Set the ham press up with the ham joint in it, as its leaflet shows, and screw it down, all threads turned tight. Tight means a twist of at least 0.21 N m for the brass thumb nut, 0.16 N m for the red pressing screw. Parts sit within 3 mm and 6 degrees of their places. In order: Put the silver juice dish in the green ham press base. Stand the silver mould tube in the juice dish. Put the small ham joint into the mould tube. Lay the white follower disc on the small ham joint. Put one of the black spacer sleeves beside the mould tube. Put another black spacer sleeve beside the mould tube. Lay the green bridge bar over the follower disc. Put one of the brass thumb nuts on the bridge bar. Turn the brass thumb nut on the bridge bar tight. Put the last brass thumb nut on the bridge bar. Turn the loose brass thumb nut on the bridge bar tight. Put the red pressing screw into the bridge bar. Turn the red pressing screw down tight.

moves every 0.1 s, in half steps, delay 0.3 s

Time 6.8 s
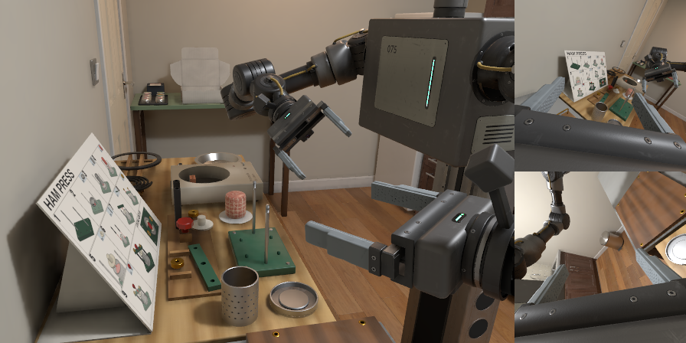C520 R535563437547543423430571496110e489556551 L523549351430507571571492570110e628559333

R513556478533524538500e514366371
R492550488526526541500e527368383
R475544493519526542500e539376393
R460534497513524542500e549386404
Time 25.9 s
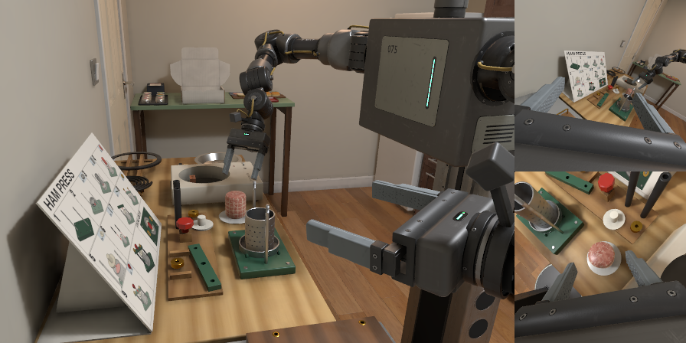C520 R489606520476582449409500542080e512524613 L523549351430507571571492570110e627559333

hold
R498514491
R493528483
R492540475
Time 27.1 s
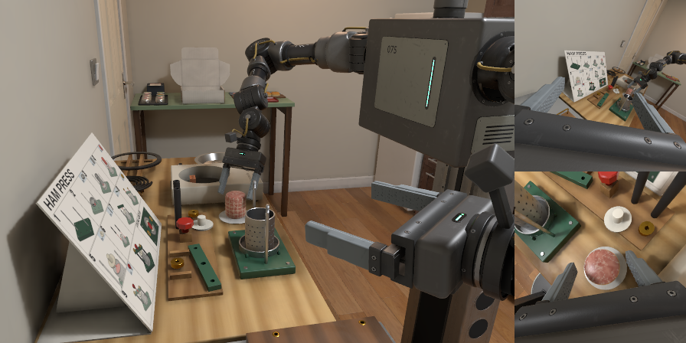C520 R486617514476582449409500542080e506530606 L523549351430507571571492570110e627559333

hold
hold
hold
hold
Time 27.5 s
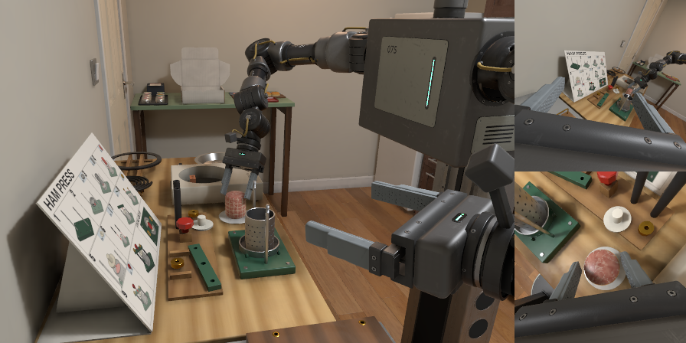C520 R486617514476582449410500543054e506530606 L523549351430507571571492570110e627559333

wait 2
R502482499500500500490
R499462493
R498436470
R496424445e459452456
R494422417e438446427
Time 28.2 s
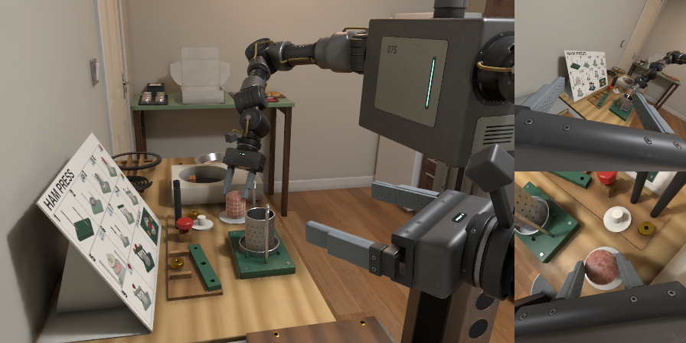C520 R486615513476583449410500543051e506529606 L523549351430507571571492570110e627559333

R493430402e430442402
R496438392500502500500
R503440391
R514442392
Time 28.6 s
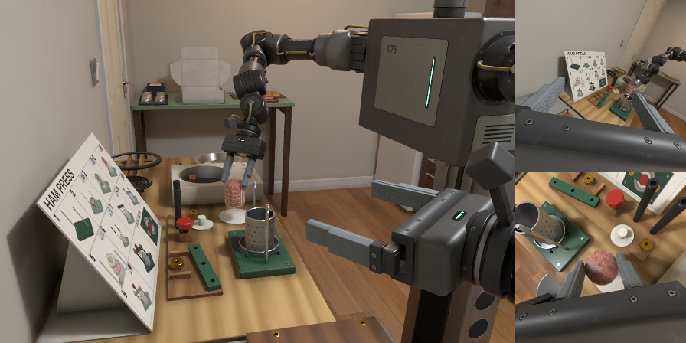C520 R485602502476582449410500543050e496519594 L523549351430507571571492570110e627559333

R528446393500502500500e459438366
R549450401e471434361
R565458413500502500500e483436360
R571476432e492454376
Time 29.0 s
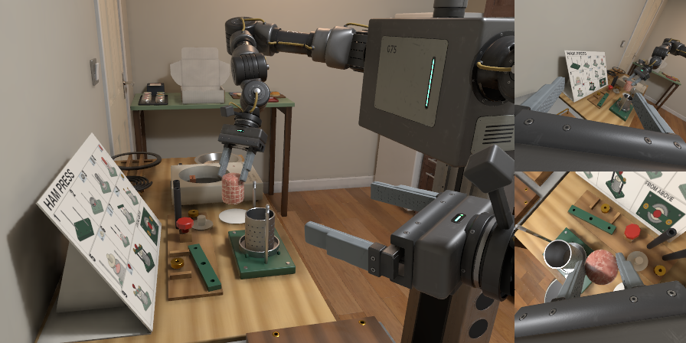C520 R487591482475583449410500544050e486509569 L523549351430507571571492570110e627559333

R562500453e497478396
R541522477
R520532493
R506526500
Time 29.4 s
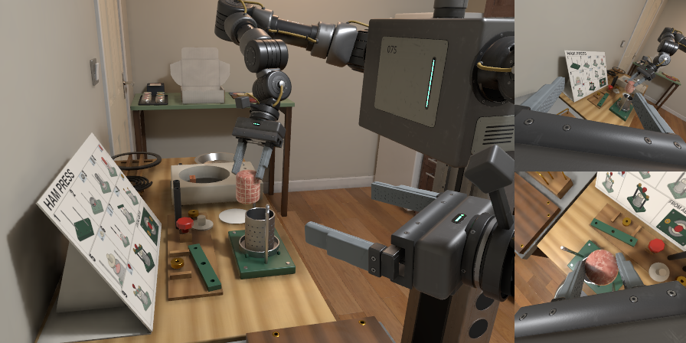C520 R498584466475583450411500545050e484500546 L523549351430506571571491570110e627559333

hold
hold
hold
hold
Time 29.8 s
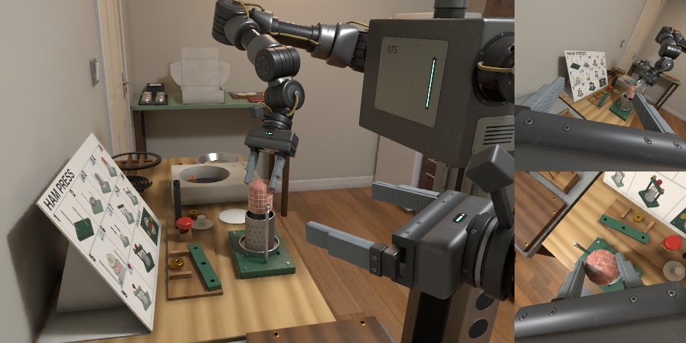C520 R502589464475583450411500545050e483503541 L523549351430507571571492570110e627559333

hold
R500504503
R500508503
R500512503
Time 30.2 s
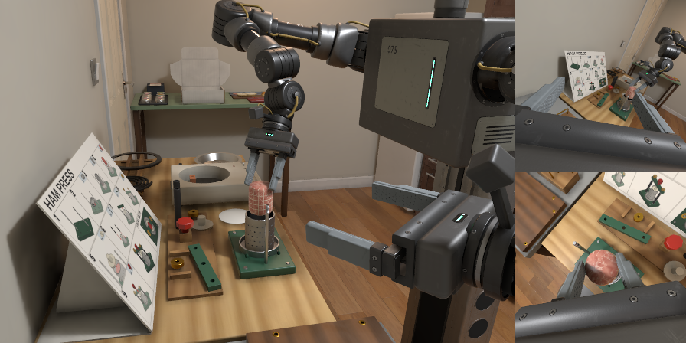C520 R502589464475583450411500545050e483504542 L523549351430507571571492570110e627559333

R500514500
R500524500
R501536502
R500550503500502500500
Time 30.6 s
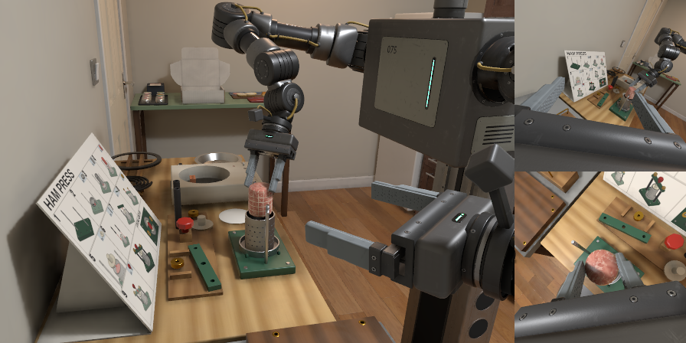C520 R502591464475583450411500545050e483506542 L523549351430507571571492570110e627559333

R500556503
R501546502
R501530502
R501514502
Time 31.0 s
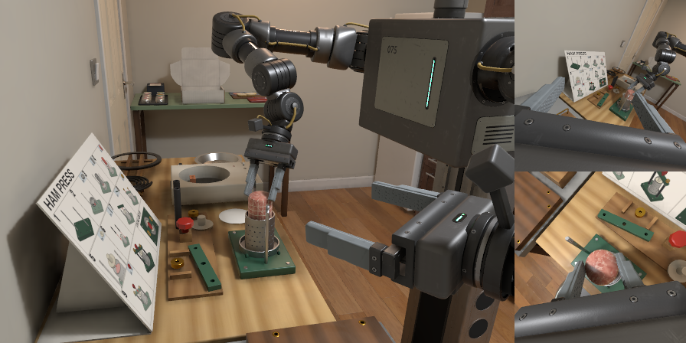C520 R502599464474583450411500545050e482516542 L523549351430507571571492570110e627559333

hold
hold
R500498500
hold
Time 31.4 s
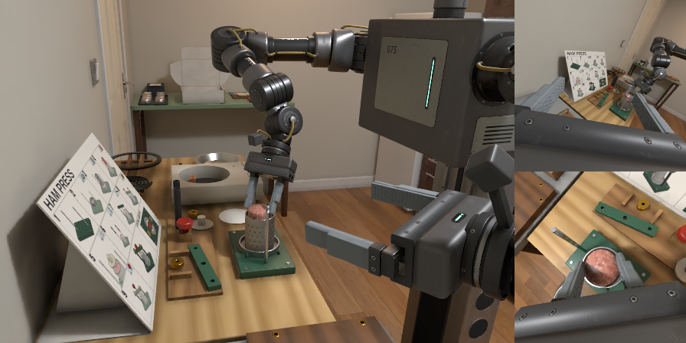C520 R502605464474583450411500546050e481520543 L523549351430507571571492570110e627559333

R500498500500500500513
hold
hold
hold
R503494503
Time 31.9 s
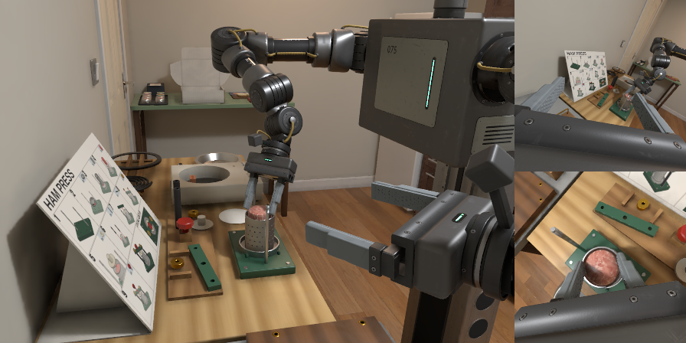C520 R502604464474583450411500546063e481520543 L523549351430507571571492570110e627559333

R506482510
R502470520e501464513
R487464528498502501500e501456528
R461472532498508501500e504472550
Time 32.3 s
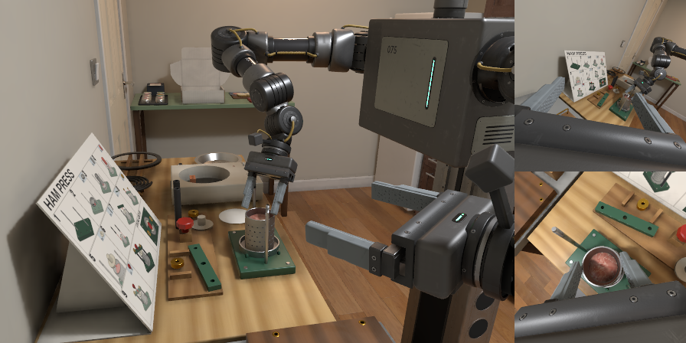C520 R503603465474583450411500546063e481519543 L523549351430507571571491570110e627559333

R431484534500516500500e507486563
R411498544500524500492e507504571
R408508559498528501500e513510582
R419520577498532501484e516520585
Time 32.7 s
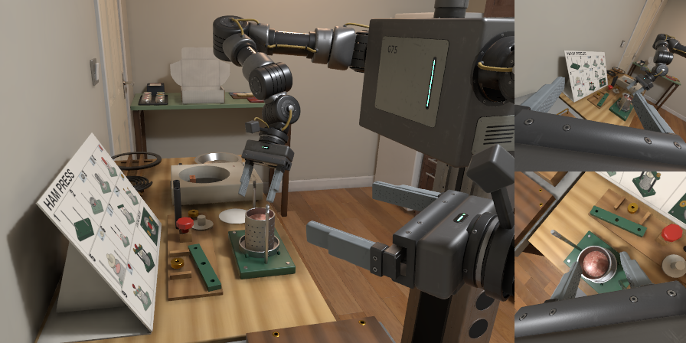C520 R498598470472582450413500548063e482513548 L523549351430506571571492570110e627559333

R433532588497532503500e520528586
R446540593497532503481e523536586
R456550595498532501500
R462556584498526501500
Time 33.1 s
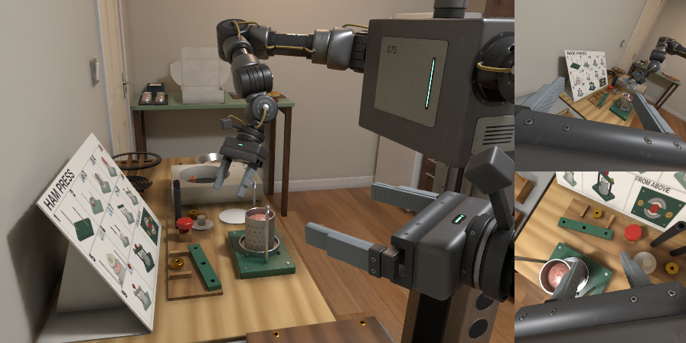C520 R480601484462582456425500566063e485516567 L523549351430507571571491570110e627559333

R465560566500518503500
R468556539500510503500
R474544513
R482528497
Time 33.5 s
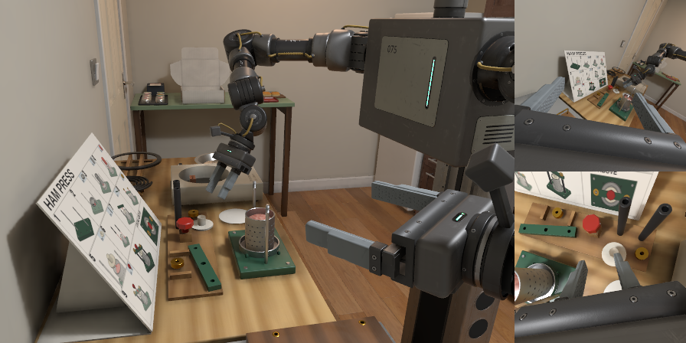C520 R473610498455581463437500577044e489523579 L523549351430507571571492570110e627559333

R492512494500500500500
R500504497
hold
hold
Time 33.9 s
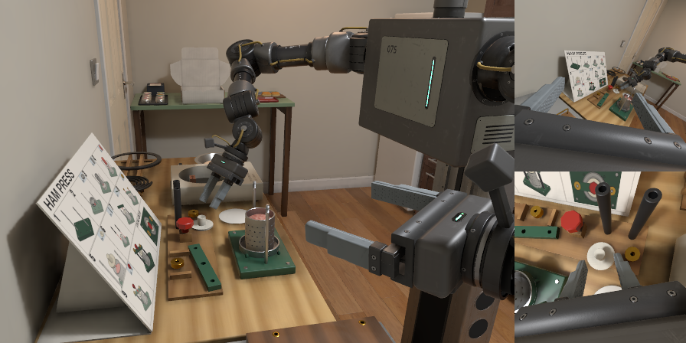C520 R468618501453580464439500579044e491531583 L523549351430507571571492570110e627559333

R492512494
R484526488
R478540482
R477540483500498500500
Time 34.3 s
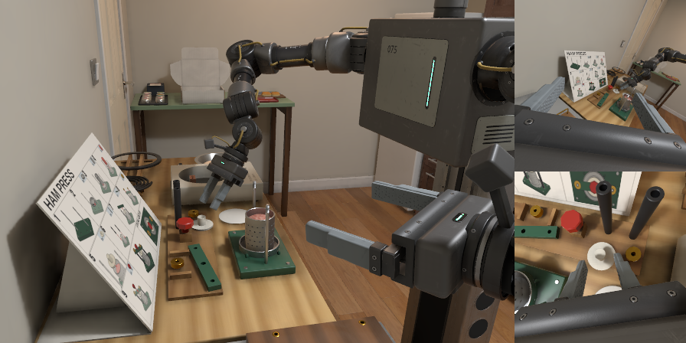C520 R468618501453580464439500579044e491531583 L523549351430507571571492570110e627559333

R482532486
R488522492
R493510495
Re496496493
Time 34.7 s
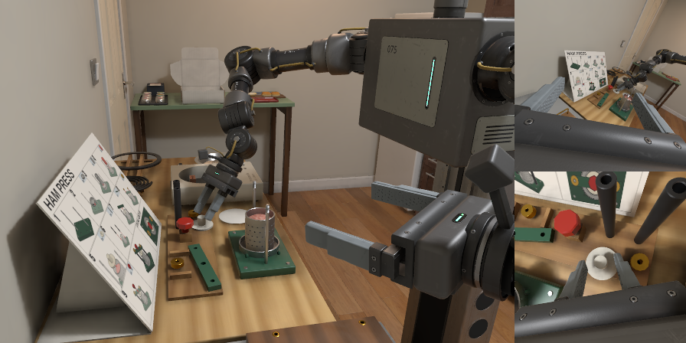C520 R464626497453581464438500579044e490536579 L523549351430507571571491570110e627559333

hold
R500500500500500500469
hold
hold
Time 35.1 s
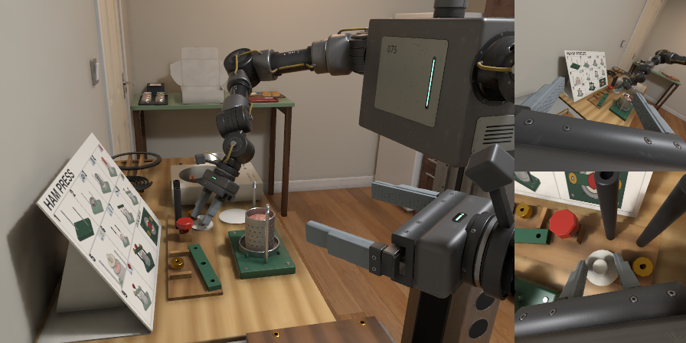C520 R463627497453581464438500579044e489537578 L523549351430507571571492570110e627559333

hold
hold
hold
hold
